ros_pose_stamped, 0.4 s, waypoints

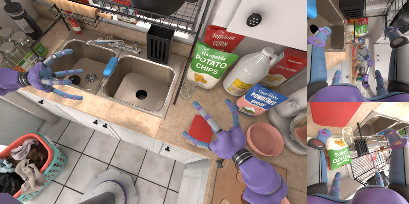R 656 -374 1130, 62 63 -46, -5 62 78, 195, tips 0 -110 179, 109 0 179, 0 109 179, -109 0 179. L 589 252 1135, 58 -81 -11, 58 31 76, 195, tips 0 110 179, 110 0 179, 0 -110 179, -110 0 179. Camera 372 -249 1714, 40 17 -90, 43 -90 2
right_pose: {position: {x: 0.6562, y: -0.3738, z: 1.1302}, orientation: {x: 0.120, y: 0.846, z: 0.418, w: 0.308}}
right_gripper: {position: 0.1954}
right_thumb: {thumb_x: 0.0000, thumb_y: -0.1096, thumb_z: 0.1789}
right_index: {index_x: 0.1094, index_y: 0.0000, index_z: 0.1790}
right_middle: {middle_x: 0.0000, middle_y: 0.1094, middle_z: 0.1790}
right_ring: {ring_x: -0.1094, ring_y: 0.0000, ring_z: 0.1790}
left_pose: {position: {x: 0.5894, y: 0.2521, z: 1.1345}, orientation: {x: 0.587, y: 0.459, z: -0.029, w: 0.666}}
left_gripper: {position: 0.1954}
left_thumb: {thumb_x: 0.0000, thumb_y: 0.1097, thumb_z: 0.1788}
left_index: {index_x: 0.1098, index_y: 0.0000, index_z: 0.1788}
left_middle: {middle_x: 0.0000, middle_y: -0.1098, middle_z: 0.1788}
left_ring: {ring_x: -0.1098, ring_y: 0.0000, ring_z: 0.1788}

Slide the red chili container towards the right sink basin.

right_pose: {position: {x: 0.6766, y: -0.3754, z: 1.1176}, orientation: {x: 0.126, y: 0.736, z: 0.464, w: 0.476}}
right_index: {index_x: 0.1093, index_y: 0.0000, index_z: 0.1790}
right_middle: {middle_x: 0.0000, middle_y: 0.1093, middle_z: 0.1790}
right_ring: {ring_x: -0.1093, ring_y: 0.0000, ring_z: 0.1790}
left_pose: {position: {x: 0.5684, y: 0.2331, z: 1.1276}, orientation: {x: 0.413, y: 0.547, z: -0.019, w: 0.728}}
left_thumb: {thumb_x: 0.0000, thumb_y: 0.1098, thumb_z: 0.1788}
left_middle: {middle_x: 0.0000, middle_y: -0.1099, middle_z: 0.1788}
